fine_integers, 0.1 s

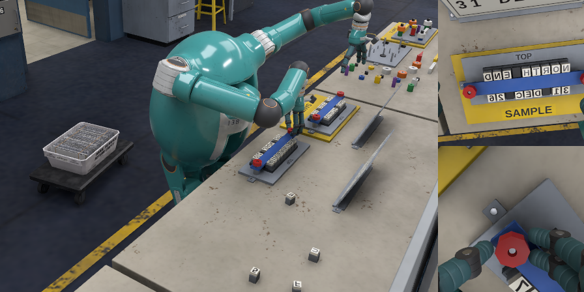R 242 190 62, 1 1 -100, 89 -45 0, 32, tips 0 -25 145, 12 24 147, -12 24 147. L 276 517 248, 1 0 -100, 3 -100 0, 126, tips 0 75 145, 12 -74 147, -12 -74 147. Base. Camera 1148 -1241 954, -57 64 -51, 73 68 4
24187,19005,6244,-26778,-16394,-175,3189,0,-2504,14521,1151,2391,14653,-1152,2399,14653,27587,51665,24802,31412,414,89,12610,0,7514,14545,1152,-7409,14653,-1151,-7409,14653,0,0,0

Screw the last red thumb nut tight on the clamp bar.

24166,18930,6243,-22061,-22422,-171,3278,0,-2428,14511,1152,2486,14653,-1152,2401,14647,27599,51675,24787,31411,414,92,12610,0,7515,14544,1152,-7409,14653,-1151,-7409,14653,-25,-2,-1
